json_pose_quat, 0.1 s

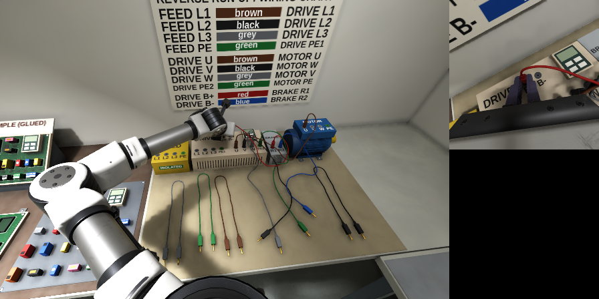R 876 -61 113, 67 -19 -71, -28 -96 -1, 11. Base. Head -6 43. Camera 252 -8 608, 72 -7 -69, -10 -100 0
{"arm": {"position": [0.876, -0.061, 0.113], "rotation": [0.047, 0.916, -0.133, 0.375], "gripper": 0.011}, "base": [0.000, 0.000, 0.000], "head": [-0.099, 0.759]}

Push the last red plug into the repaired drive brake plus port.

{"arm": {"position": [0.877, -0.061, 0.101], "rotation": [0.047, 0.918, -0.133, 0.371], "gripper": 0.000}}
